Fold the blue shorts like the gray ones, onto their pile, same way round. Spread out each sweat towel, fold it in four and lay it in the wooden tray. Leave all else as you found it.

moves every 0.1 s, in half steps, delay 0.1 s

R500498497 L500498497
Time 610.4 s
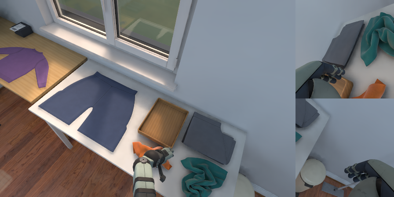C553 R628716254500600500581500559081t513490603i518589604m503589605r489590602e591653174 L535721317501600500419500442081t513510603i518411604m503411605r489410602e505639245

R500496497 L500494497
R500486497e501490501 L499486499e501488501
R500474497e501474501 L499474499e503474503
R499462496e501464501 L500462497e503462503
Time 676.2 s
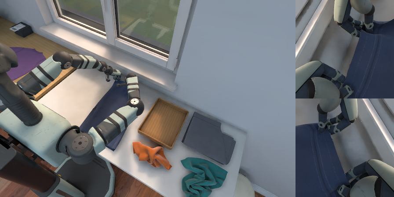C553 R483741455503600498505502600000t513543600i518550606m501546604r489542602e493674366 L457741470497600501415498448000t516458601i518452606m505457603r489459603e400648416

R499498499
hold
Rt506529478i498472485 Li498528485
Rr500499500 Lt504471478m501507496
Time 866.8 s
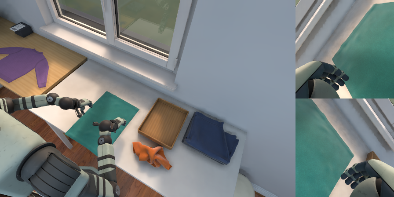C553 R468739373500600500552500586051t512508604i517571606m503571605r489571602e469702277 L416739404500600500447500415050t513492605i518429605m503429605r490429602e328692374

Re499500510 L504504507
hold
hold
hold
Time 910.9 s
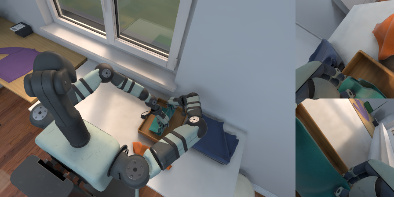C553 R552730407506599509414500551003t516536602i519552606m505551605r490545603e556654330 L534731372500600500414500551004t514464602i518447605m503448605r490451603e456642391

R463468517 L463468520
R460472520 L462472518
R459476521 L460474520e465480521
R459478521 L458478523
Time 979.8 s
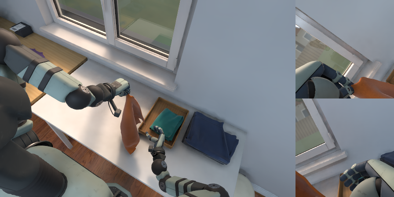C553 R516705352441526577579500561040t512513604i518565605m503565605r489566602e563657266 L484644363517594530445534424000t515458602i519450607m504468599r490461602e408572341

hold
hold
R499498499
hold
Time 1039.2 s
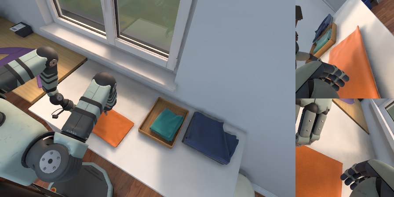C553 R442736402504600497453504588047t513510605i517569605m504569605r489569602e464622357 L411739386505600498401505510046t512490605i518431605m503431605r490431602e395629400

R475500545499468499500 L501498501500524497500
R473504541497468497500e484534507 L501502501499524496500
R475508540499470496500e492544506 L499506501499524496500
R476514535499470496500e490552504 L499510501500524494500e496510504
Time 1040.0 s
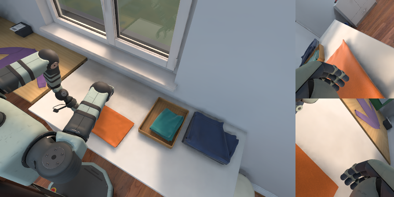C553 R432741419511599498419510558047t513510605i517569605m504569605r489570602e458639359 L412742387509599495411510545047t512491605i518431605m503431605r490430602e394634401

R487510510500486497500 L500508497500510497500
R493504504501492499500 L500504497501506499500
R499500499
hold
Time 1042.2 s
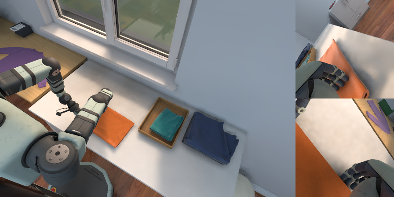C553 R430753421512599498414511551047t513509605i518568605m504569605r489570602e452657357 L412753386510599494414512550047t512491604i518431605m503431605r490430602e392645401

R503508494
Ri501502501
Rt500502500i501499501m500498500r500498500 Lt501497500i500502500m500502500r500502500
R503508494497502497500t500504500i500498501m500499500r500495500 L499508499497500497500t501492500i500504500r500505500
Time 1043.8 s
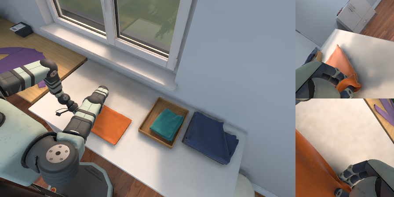C553 R429753420521597491416522550004t513536601i521551604m504553605r489550603e447659357 L413753386520597488416523549001t516460599i518446605m503447604r489448603e386651404

Ri498488496m500493498r500497500 Lt499490496i499516495m500508498
Rt503517492i498485494m500491497 Lt500483492i499519493m501509497r500504499
Rt505529483i498478490m500487495 Lt502475484i499525489m501512495
Rt506531480i498476488m501487494 Lt503474482i499526487m501513494
Rt506531480m501487494r500498499 Lt503474482i499527487m501514494r501503500
Rt507532479i498475487 Lt503474482
Rm501486493 Lr500504499
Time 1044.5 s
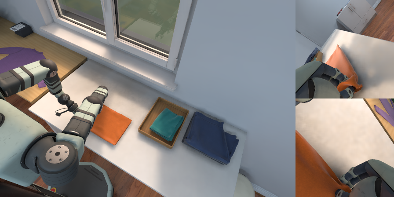C553 R429753420521597491416522549003t512536601i518550605m503552605r489547603e447659357 L413753386520597488416523549000t516460600i517447606m504449605r489451603e386651404

Rm501486494r501498500 Lt503473482
Lt503473481m500514494
Li499528487
Ri497474487m501485493r500498499
R507498496t506532478 L497500497
R510488493501500501500r500498499 L500490497501500504500i499529486r501504499
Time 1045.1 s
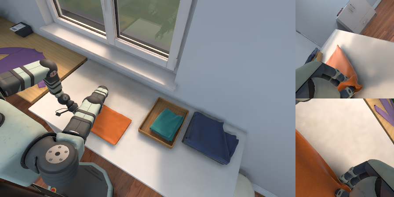C553 R429753420521597491416522550003t512536601i519550605m502551605r490546603e447659357 L413753386520597488416523549000t516460600i517447606m504449605r489452603e386651404

R513472493504500504500t507533478i497473486r500498500 L503474494504500507500t503472480m500515493
R513456493506502506500 L508456492504500507500
R511442492504502507500m503485493r500498500 L511444489504500507500
R513434490506500508500t507534477r500498499 L511438489506500508500i499529485r500503500
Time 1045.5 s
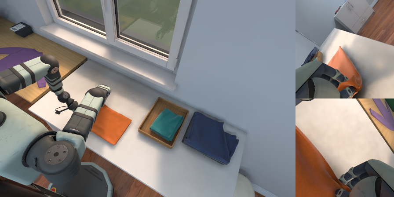C553 R431747419518598493416519550002t512536602i519550606m501551605r489545603e451649359 L414746385516598491415519550000t516460600i517447606m501451605r489454602e390644403

R514432492506500508500 L513438490506500508500t503471480
R517434494504500507500i497472485r500498499 L513438493504500507500
R517436497504500507500 L514438494503500506500e507426487
R517436497504500507500 L517440494503500506500t503471479e492424494
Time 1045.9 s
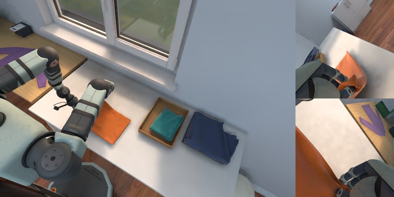C553 R434734418512599496415512550002t512536602i519551606m501551606r489544603e457635360 L416733384510599494415512551000t516460600i517447606m501452605r489455603e396628398

R513452496 L511456494e487444499
R506476497m503484492 L504480496e492474500
hold
L499500499
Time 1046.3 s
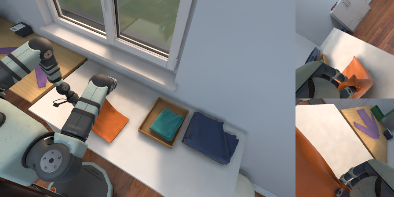C553 R436726418510600498414510550002t512536602i519551606m500551606r489544603e460627359 L418726384508600495414509551000t516460600i517447606m501452605r489455603e394617398

L499500499501500501500
hold
hold
hold
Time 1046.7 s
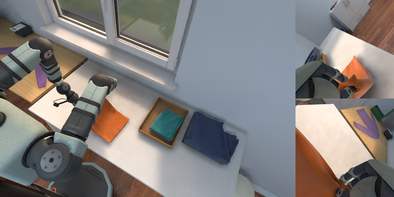C553 R436726418510600497414510550002t512536602i519551606m500551606r489544602e460626359 L418726384508600496414509551000t516460600i517447606m501452605r489455603e395616397

hold
R501498499 L500498497
Re508508497 Le497502497
Re508510494 Le497502494
R500496497e504510496 Le497504492
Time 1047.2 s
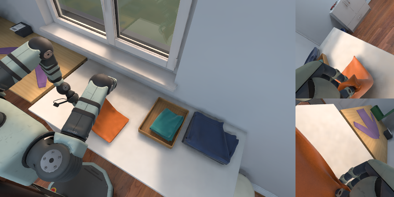C553 R436726418510600498414510550002t512536602i519551606m500551606r489544602e460627358 L418726384508600496414509551000t516460600i517447606m501452605r489455603e395616397

Re501508496 Le497502489
Re501512496 Le497504489
Re500512494 Le497504486
Re500514494 Le496506487
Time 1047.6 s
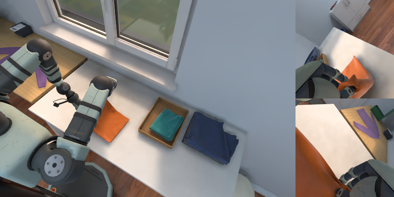C553 R436726418510599497414510550002t512536602i519551606m500551606r489544602e461628357 L418726384508600496414509551000t516460600i517447606m501452605r489455603e394617395

R499498499e501514496 Le496506490
R500498500e503512497 Le499506493
Re501510499
hold
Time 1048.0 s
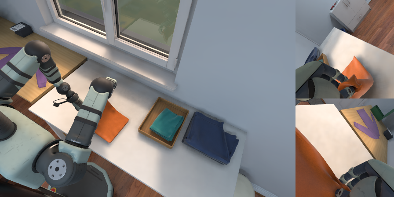C553 R436726418510599497414510550002t512536602i519551606m500551606r489544602e461629356 L418726384508600496414509551000t516460600i517447606m501452605r489455603e393617392

hold
hold
hold
R487512501501502501500 L487514501500498500500
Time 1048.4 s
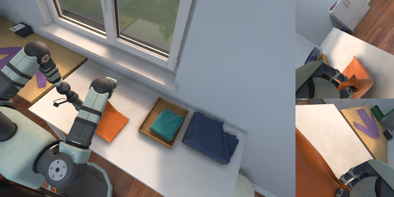C553 R436726418510599497414510550002t512536602i519551606m500551606r489544602e461629356 L418726384508600496414509551000t516460600i517447606m501452605r489455603e393617391

R477526506 L476528507
R473534510 L472536511
R473534510 L475536511
R476534507503500500500 L476536507
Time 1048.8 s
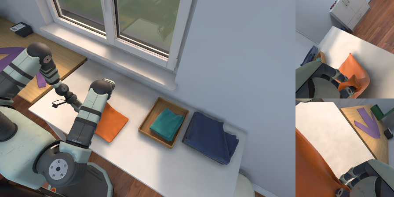C553 R431732420509600498415509551002t512536602i519551606m500551606r489544602e459634357 L414732386508600495414509550000t516460600i517447606m501452605r489455603e392622396

R479536507 L477538506
R482538507 L480538506500500500500
R484538507 L482538507
R484538507501500501500 L484538507501500501500
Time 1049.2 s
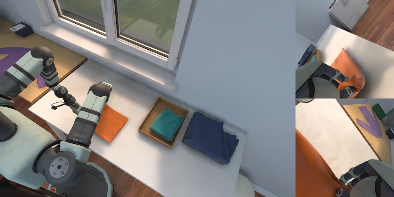C553 R427740422509600498414508551002t512536602i519551606m500551606r489544602e456642360 L410740388508600495414509550000t516460600i517447606m501452605r489456603e389630401

R486536506503500503500 L486536506503500503500
R493522501 L490522501
hold
hold
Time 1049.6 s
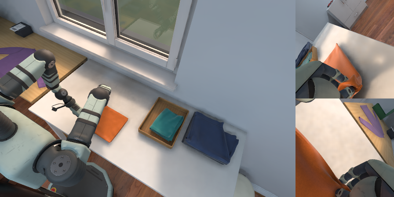C553 R424746423507600499414507551002t512536602i519551606m500551606r489544602e454650360 L407746389507600496414508551000t516460600i517447606m501452605r489456603e388637404

hold
R504486496 L504486496
R508474494 L507474493500498503500
R513460493501500501500 L513460490
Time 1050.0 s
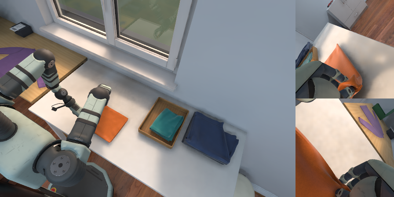C553 R425744423508600499414507551002t512536602i519551606m500551606r489544602e454649360 L407744389507600496414508550000t516460600i517447606m501452605r489456603e388636403

R516448490 L517450489501500501500
R520438489501500501500 L520440489
R523432489501500504500 L520434489501500501500
R524430490r501498500 L521432490
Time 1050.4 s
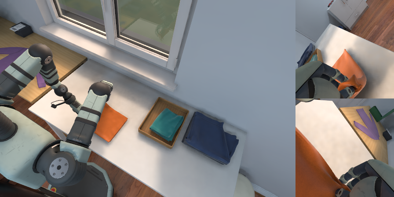C553 R428733422507600500414505551002t512537602i519551606m500551606r489544602e457639359 L411733387505600497414506550000t516460601i517447606m501452605r489456603e390625398

R524430490500500503500 L525432491501500504500e494432463
R525430494500500503500 L525432494e489434463
R527430496500500503500r500498499 L525432497501498501500e490440459
R525432497500500503500 L524434499501498501500e479444465
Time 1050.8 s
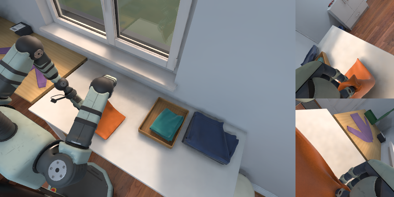C553 R433719421504600501414503551002t512537602i519551606m500551606r490544603e461627355 L416719386503600498414504550000t516460601i517447606m501452605r489456603e389610390

R525432500501500504500i497471485 L525432500503500503500e473444467
R523432503 L523432503e477452466
R523434506500500503500 L521434507
R524434510 L523434511
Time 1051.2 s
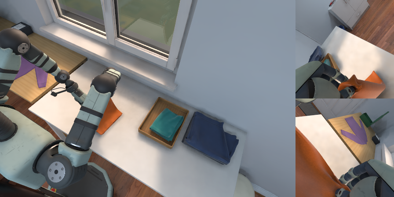C553 R439705421502600501414501551002t512536602i519550606m500551606r489543603e465619351 L421705387502600499414502550000t516460601i517447606m501452605r489456603e385598382

R525434514t507534477 L524434516501500501500
R524436516501500501500 L524436516
R524436518 L523436517
R521434521m504484492r500498499 L521434521
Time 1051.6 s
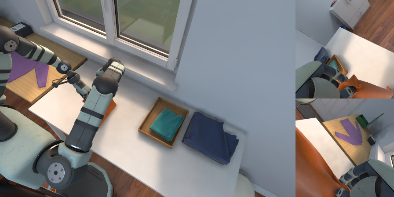C553 R444691425501600501414500551002t512537602i519551606m500551606r489543603e467616348 L426691391501600500414501551000t516460601i517447606m501452605r489456603e381592375

R518436521 L517436523
R517442520i497470484 L514442523
R514448520m505484492 L513448518
R511462514 L510460513
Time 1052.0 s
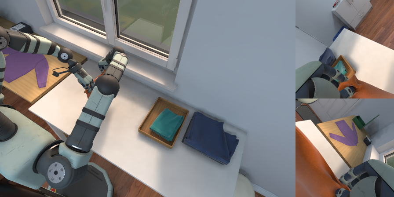C553 R448678430501600501414500551001t512537602i519551606m499550606r489543603e468616347 L430678396501600500414501551000t516460601i517447606m501452605r489456603e376588373

R507472510 L507470510500498500500
R503484503t507534476m502483492 L503484506
Rr501498500
hold
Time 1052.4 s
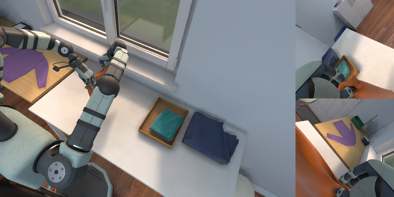C553 R450673432501600501414500551002t512537602i519551606m502550606r489543602e468618349 L432673399501600500413501550000t516460601i517447606m501452605r489456603e374587373

Li499530485
Rt507535476r500498499
hold
Lt503470479
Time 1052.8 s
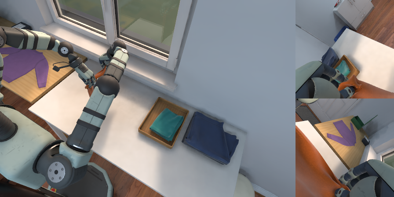C553 R450673432501600502414500551001t512537602i519551606m501550606r489542603e468618349 L432673398501600500413501550000t516460601i517447606m501452605r489456603e374587373

Lm503512494
Ri497469484m504483491r501498499
Lm503513494r500502499
Rt507535475
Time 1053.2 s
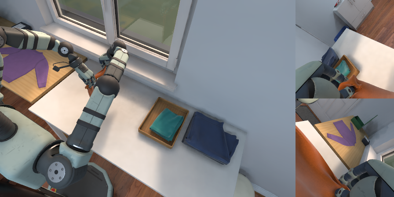C553 R450673432501600502414500551001t512537602i519551607m499550606r489542603e468618349 L432673399501600500413501550000t516460601i517447606m501452605r489456603e374587373

Rt507536475
Rr500497500 Lt504469478i499531485
hold
Ri497469483
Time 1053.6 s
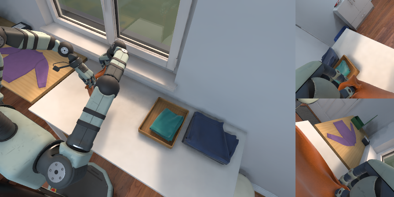C553 R450673432501600501414500551001t512536602i518550607m499550606r489542603e468618349 L432673399501600500413501550000t516460601i517447607m500453605r489457603e374587373

Li498532484m504513493r501502500
Lt503468477
hold
Lr500502499
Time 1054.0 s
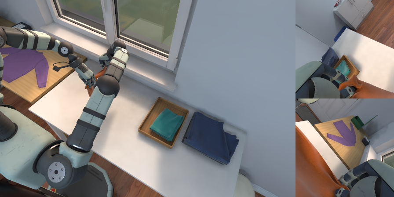C553 R450673432501600501414500551001t512537603i519550607m499550606r489541603e468618349 L432673399501600500413501550000t516460601i518447607m501453605r490457603e374587373

Lm503513493
hold
hold
hold
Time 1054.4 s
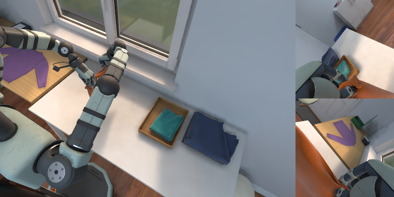C553 R450673432501600501414500551001t512537603i519550607m499550606r489541603e468618349 L432673399501600500413501550000t516460602i518447607m500454605r489458603e374587373

hold
hold
hold
hold
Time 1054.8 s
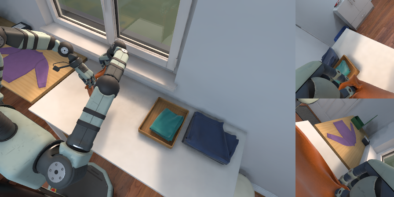C553 R450673432501600501414500551001t512537603i519550607m499550606r489541603e468618349 L432673399501600500413501550000t516460602i518447607m500454605r489458603e374587373

hold
hold
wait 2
B502495500
B505486500
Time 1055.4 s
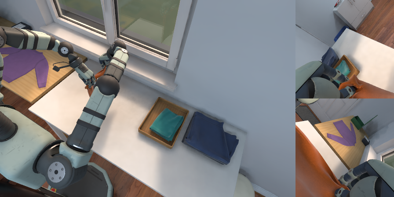C553 R450673432501600501414500551001t512537603i519550607m499550606r489541603e468618349 L432673399501600500413501550000t516460602i518447607m500454605r489458603e374587373

B508476500
B512466500
R511500494 B515456500
B518449500
